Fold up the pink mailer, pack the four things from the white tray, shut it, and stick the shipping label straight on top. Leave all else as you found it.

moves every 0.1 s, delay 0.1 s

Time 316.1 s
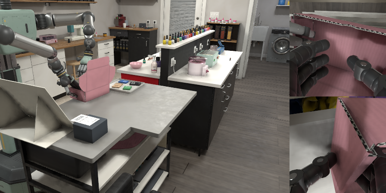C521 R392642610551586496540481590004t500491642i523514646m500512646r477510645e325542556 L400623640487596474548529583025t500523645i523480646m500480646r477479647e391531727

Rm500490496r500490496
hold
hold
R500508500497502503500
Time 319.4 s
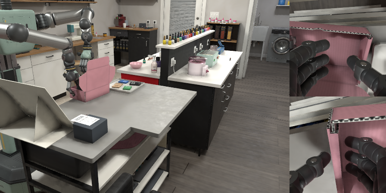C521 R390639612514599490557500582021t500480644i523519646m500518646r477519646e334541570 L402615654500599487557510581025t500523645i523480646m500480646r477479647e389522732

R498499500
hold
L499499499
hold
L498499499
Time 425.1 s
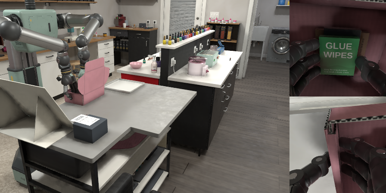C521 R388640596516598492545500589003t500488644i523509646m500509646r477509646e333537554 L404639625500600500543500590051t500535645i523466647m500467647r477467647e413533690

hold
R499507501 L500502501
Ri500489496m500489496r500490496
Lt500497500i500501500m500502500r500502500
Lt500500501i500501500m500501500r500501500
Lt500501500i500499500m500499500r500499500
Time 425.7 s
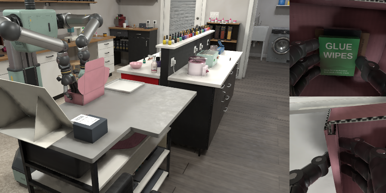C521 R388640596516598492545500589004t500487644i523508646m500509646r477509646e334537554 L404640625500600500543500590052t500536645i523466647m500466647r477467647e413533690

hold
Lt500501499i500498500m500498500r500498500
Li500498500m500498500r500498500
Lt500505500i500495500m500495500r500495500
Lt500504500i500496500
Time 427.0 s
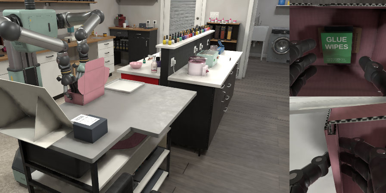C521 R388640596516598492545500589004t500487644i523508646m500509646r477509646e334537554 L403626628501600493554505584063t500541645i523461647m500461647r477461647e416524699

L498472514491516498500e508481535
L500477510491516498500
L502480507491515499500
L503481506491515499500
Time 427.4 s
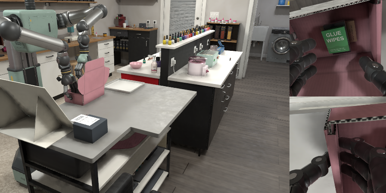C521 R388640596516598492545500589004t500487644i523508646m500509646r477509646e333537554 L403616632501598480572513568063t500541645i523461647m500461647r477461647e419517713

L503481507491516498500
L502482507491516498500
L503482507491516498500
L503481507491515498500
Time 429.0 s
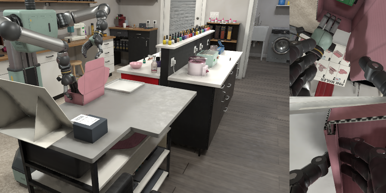C521 R388640596516598492545500589004t500487644i523508646m500509646r477509646e333537554 L414581637469574441594514469063t500541645i523461647m500461647r477461647e418516754

L517483491492514498500
L523492485494510499500
L530501478497506500500e507500470
L535509472e507500461
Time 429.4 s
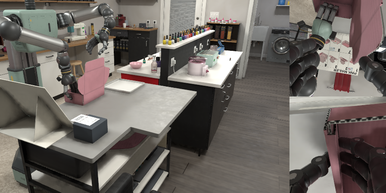C521 R388640596516598492545500589004t500487644i523508646m500509646r477509646e334537554 L423578631462570440589510456063t500541645i523461647m500461647r477461647e420515746

L528510477
L513505489500499499500
L503500498499499499500
hold
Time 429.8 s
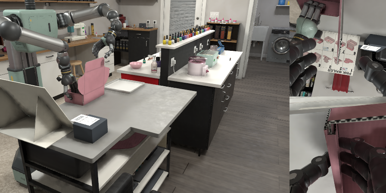C521 R388640596516598492545500589004t500487644i523508646m500509646r477509646e334537554 L431580625463570439589510456063t500541645i523461647m500461647r477461647e421516738

hold
hold
hold
L500501499
hold
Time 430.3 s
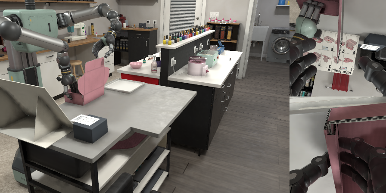C521 R388640596516598492545500589004t500487644i523508646m500509646r477509646e334537554 L431581625463570439589510456063t500541645i523461647m500461647r477461647e421516738

hold
hold
L498505497t500496500i500503500m500504500r500504500
L496510494t500493500i500507500m500507500r500507500
L495513492t500490500i500510500m500510500r500510500
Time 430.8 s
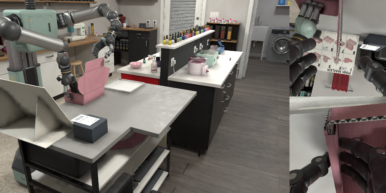C521 R388640596516598492545500589004t500487644i523508646m500509646r477509646e334537554 L430582624463570439589510456060t500540645i523462647m500462647r477462647e421517737

L495512491500499501500t500488500i500512500m500511500r500511500
L495512492t500488500i500512500m500512500r500512500
L495512492t500498500i500501500m500502500r500502500
L495513492501500500500t500491498i500505499m500505499r500506499
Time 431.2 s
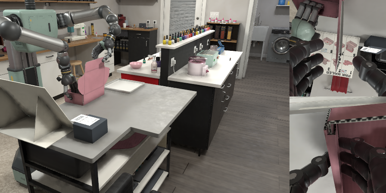C521 R388640596516598492545500589004t500487644i523508646m500509646r477509646e334537554 L429588620462570439590511457036t500528645i523475647m500474647r477475647e422520734

L496512493t500498500i500502500m500502500r500503500
L497507496t500496500i500505500m500505500r500504500
Lt500497500i500502500m500502500r500502500
Lt500488497i500506499m500506498r500507498
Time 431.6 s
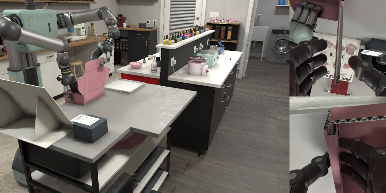C521 R388640596516598492545500589004t500487644i523508646m500509646r477509646e334537554 L427592617462570440590511457029t500524644i523478646m500478647r477478647e422522731

Lt500499501i500501500m500501500r500501500
L500500500t500497500i500502500m500503500r500503500
Lt500504502i500499501m500498501r500498501
Lt500499500i500502500m500502500r500503500
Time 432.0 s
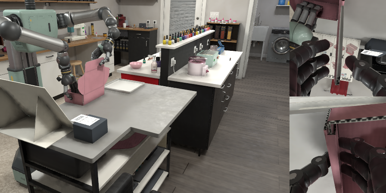C521 R388640596516598492545500589004t500487644i523508646m500509646r477509646e334537554 L427592617462570440590511457023t500521645i523479647m500480646r477481647e422522731

Lt500496500i500504500m500504500r500505500
Lt500496500i500505500
Lt500496500i500505500m500504500r500505500
Lt500496500i500505500m500504500r500505500
Lt500496500i500505500m500504500r500505500
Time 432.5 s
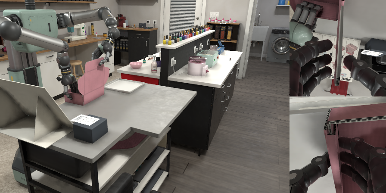C521 R388640596516598492545500589004t500487644i523508646m500509646r477509646e334537554 L427592617462570440590511457014t500517644i523485647m500485646r477487647e422522731

Lt500496500i500505500m500504500r500505500
Lt500496500i500505500m500504500r500505500
Lt500496500i500505500m500504500r500505500
Lt500496500i500505500m500505500r500505500
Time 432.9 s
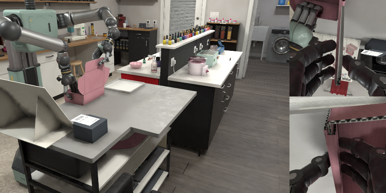C521 R388640596516598492545500589004t500487644i523508646m500509646r477509646e334537554 L427592617462570440590511457007t500513644i523490647m500489646r477491647e422522731

Lt500496500i500505500m500505500
Lt500501500m500505500r500500499
Lt500497499i500502499m500501500r500503499
Lt500489495i500506497m500504498r500507497
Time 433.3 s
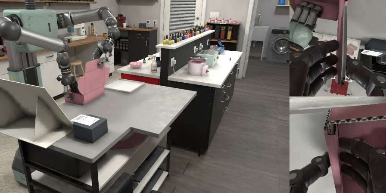C521 R388640596516598492545500589004t500487644i523508646m500509646r477509646e334537554 L427592617462570440590511457000t500511645i523494647m500493647r477494647e422522731

Lt500480490i500509495m500507496r500511495
Lt500479488i500511494m500509495r500512494
Lt500479489i500511495
Lt500480489m500509496r500512495
hold
L500498501
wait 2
L497499502496500493500
L495499504493500486500
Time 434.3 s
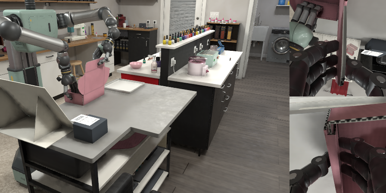C521 R388640596516598492545500589004t500487644i523508646m500509646r477509646e334537554 L426592618467571437590503456000t500510644i523494646m500494646r477495646e422522733

L493499505492499483500
L493500504492499483500
L494500504492500483500i500513494e498499519
L494501504492500483500e498500517
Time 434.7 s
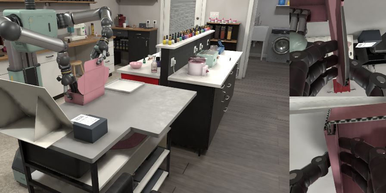C521 R388640596516598492545500589004t500487644i523508646m500509646r477509646e334537554 L424592619483569430588479458000t500510644i523492647m500494646r477497646e422521742

L494502503492500483500e498502515
L494503504491500483500e498505514
L494504503491500483500i500516493m500508496r500508496
L494505503492500483500
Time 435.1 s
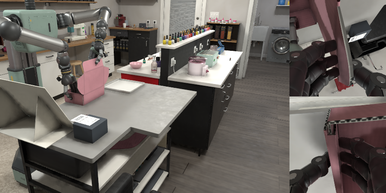C521 R388640596516598492545500589004t500487644i523508646m500509646r477509646e334537554 L422592620500562422580453462000t500510644i523491647m500494646r477498646e421523749

L495506503492500483500
L495507503491501482500
L495508503492501483500
L495508503492500483500
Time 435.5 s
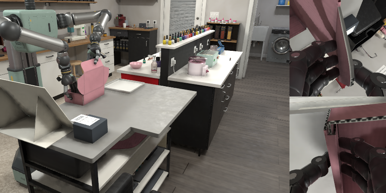C521 R388640596516598492545500589004t500487644i523508646m500509646r477509646e334537554 L420594621515549414563429470000t500510644i523492647m500495645r477498646e420529753

L496509502492500482500
L496509502491501482500e500527504
L497510502491501483500e500528501
L497510501492500483500m500507498r500506497
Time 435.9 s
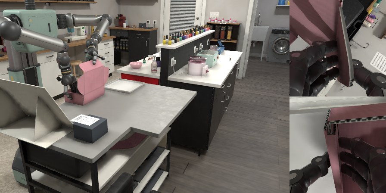C521 R388640596516598492545500589004t500487644i523508646m500509646r477509646e334537554 L418596622524535410546414479000t500511644i523492647m500495645r477498646e420539755

L497510501492500482500
L497510502492500482500
L498511501492500482500
L500511501492500483500
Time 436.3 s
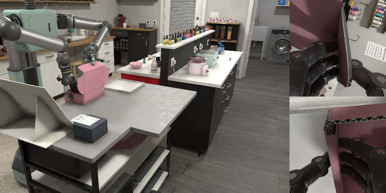C521 R388640596516598492545500589004t500487644i523508646m500509646r477509646e334537554 L417598622531517407522403489000t500511644i523493646m500495646r477497646e419552754

L499511501492500483500
L500510501491500482500i500513494m500506497r500508496
L500510500491500482500
L500510500492500483500
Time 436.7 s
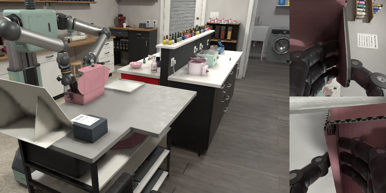C521 R388640596516598492545500589004t500487644i523508646m500509646r477509646e334537554 L417601622533495406494400503000t500510644i523494646m500495646r477497646e417565750

L500510500492500483500e490531491
L501510500492499482500
L501510500492499483500
L501509500492500484500
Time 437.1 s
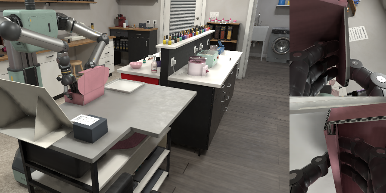C521 R388640596516598492545500589004t500487644i523508646m500509646r477509646e334537554 L418604622530478407472405513000t500511645i523495646m500495646r477496646e413576745

L500507500495500490500
Li500510495
L500503501
hold
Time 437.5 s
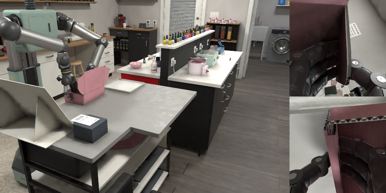C521 R388640596516598492545500589004t500487644i523508646m500509646r477509646e334537554 L418604622528471408464408518000t500511645i523495646m500495646r477496646e412579743

L501503501501501500500
L500500501504501506500
L500497501507500513500
L499496501508500516500
L498495501508500517500t500478488i500510496r500510495e507479512
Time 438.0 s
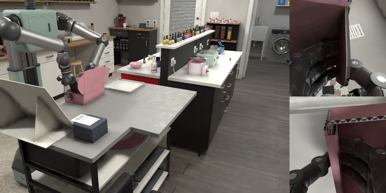C521 R388640596516598492545500589004t500487644i523508646m500509646r477509646e334537554 L418603622531481407476404511000t500511645i523495646m500495646r477496646e414574748

L498494501508500517500e508476510
L499494501508501517500
L499494500508501517500
L500493500508500516500
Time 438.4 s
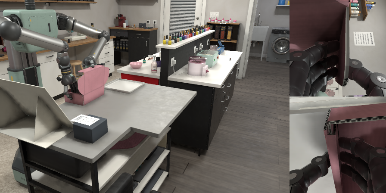C521 R388640596516598492545500589004t500487644i523508646m500509646r477509646e334537554 L417601622533500406501400500000t500510644i523495646m500495646r477496646e417564752

L500493500508500517500
L501493499508500517500
L501493499508501517500
L501493499508501516500
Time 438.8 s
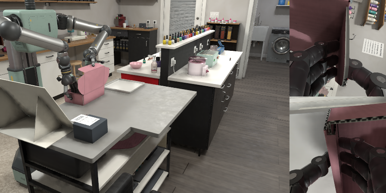C521 R388640596516598492545500589004t500487644i523508646m500509646r477509646e334537554 L418599622531520407526404488000t500510644i523495646m500495646r477495646e419553756

L501495500505500510500
L500498500502500503500
hold
hold
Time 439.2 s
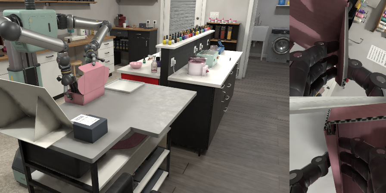C521 R388640596516598492545500589004t500487644i523508646m500509646r477509646e334537554 L418597622528529408537409482000t500510644i523494646m500494646r477495646e419548757

Lt500484492i500508497m500505498r500509496
Lt500494498i500503499m500502500r500503499
Lt500501500i500499500m500499500r500499500
hold
Li500499500r500499500
Lt500500499i500499500m500499500r500499500
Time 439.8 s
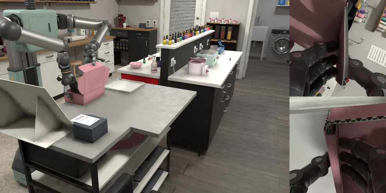C521 R388640596516598492545500589004t500487644i523508646m500509646r477509646e334537554 L418597622528529408537409482002t500512645i523493647m500493646r477494647e419548757

Lt500502499i500497500m500497500r500497500
Lt500507500i500492500m500492500r500491500
Lt500512500i500489500m500489500r500488500
Lt500516500i500487500m500487501r500486500
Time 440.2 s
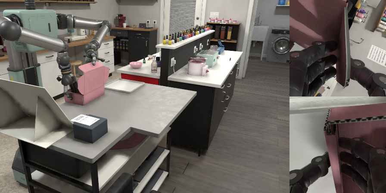C521 R388640596516598492545500589004t500487644i523508646m500509646r477509646e334537554 L418597622528529408537409482013t500518645i523487647m500487646r477487647e419548757

Lt500514500i500487500m500487501r500487500
Lt500512500i500487500m500487500r500487500
Lt500511500i500487500m500487500r500487500
Lt500510500i500489500m500488500r500488500
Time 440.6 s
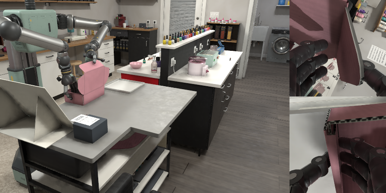C521 R388640596516598492545500589004t500487644i523508646m500509646r477509646e334537554 L418597622528529408537409482039t500531645i523474647m500474647r477474647e419548757

Lt500506500i500492500
Lt500503500
hold
hold
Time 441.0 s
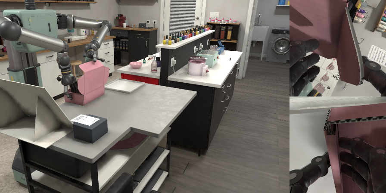C521 R388640596516598492545500589004t500487644i523508646m500509646r477509646e334537554 L418597622528529408537409483056t500538645i523464647m500464647r477464647e419548757

L500499500501500501500
L500497500503500506500e502485499
L500494501505500511500
L499492504505500511500
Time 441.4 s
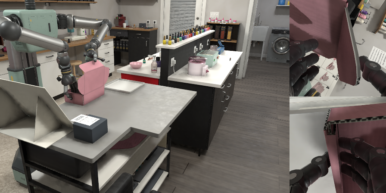C521 R388640596516598492545500589004t500487644i523508646m500509646r477509646e334537554 L418596622525534409544413479056t500538645i523464647m500464647r477464647e420543757

L497491508505500509500
L496488513505500508500
L496487517504500508500
L496485521503500508500
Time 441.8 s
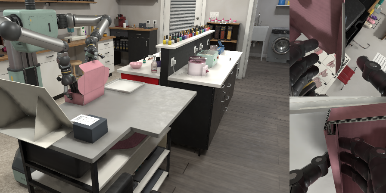C521 R388640596516598492545500589004t500487644i523508646m500509646r477509646e334537554 L417591629520544412556422474056t500538645i523464647m500464647r477464647e418536763

L497487525503499509500
L504496527502497512500
L510506527500494515500
L513510527499493516500
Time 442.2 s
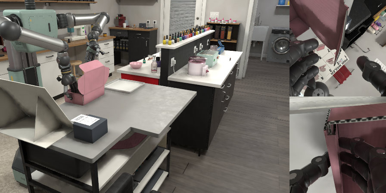C521 R388640596516598492545500589004t500487644i523508646m500509646r477509646e334537554 L418590639517548414569432476056t500538645i523464647m500464647r477464647e412533774

Re502505501 L513511527499493516500e486503523
L513511527499493516500e485502523
L512511527499493516500e485504521
L512511528499493517500
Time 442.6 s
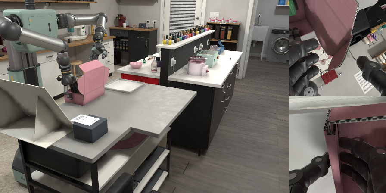C521 R388640596516598492545500589004t500487644i523508646m500509646r477509646e333537554 L424595651514550415586451485056t500538645i523464647m500464647r477464647e405535785

L514512526499493516500
L522518519499492516500
L530523512499492516500
L535527507499493516500
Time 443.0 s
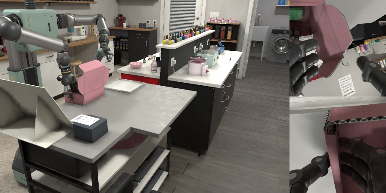C521 R388640596516598492545500589004t500487644i523508646m500509646r477509646e334537554 L433602660511552415596473497056t500538645i523464647m500464647r477464647e402538788

L537528504499493516500
L537528504499493516500
L534526505500493515500
L520515503500496509500e510503486
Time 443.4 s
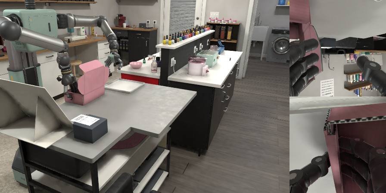C521 R388640596516598492545500589004t500487644i523508646m500509646r477509646e334537554 L450616662507553415600499508056t500538645i523464647m500464647r477464647e407541782

L507505500
hold
hold
hold
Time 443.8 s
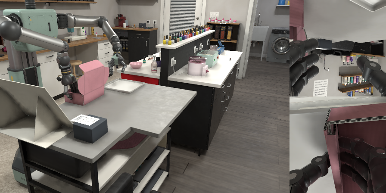C521 R388640596516598492545500589004t500487644i523508646m500509646r477509646e334537554 L451616662507553415600500508056t500538645i523464647m500464647r477464647e408541780

hold
hold
L499500499
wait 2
L499499499
hold
L499500491
L498503478
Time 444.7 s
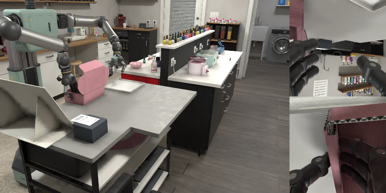C521 R388640596516598492545500589004t500487644i523508646m500509646r477509646e334537554 L451616660507553415600500508056t500538645i523464647m500464647r477464647e409541779

L496504468
L496504464
L493503475500498500500
L483502490500497500500
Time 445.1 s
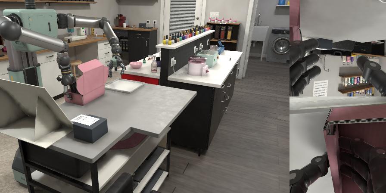C521 R388640596515598491545501589004t500486644i523509646m500507645r477506645e333537554 L449618648508553415600500510056t500538645i523464647m500464647r477470646e414544771

L475500502500493500500r500494501e495500510
L473500506501487500500r500492501
L474499504501485499500r500492501
L475498500500488499500r500492501
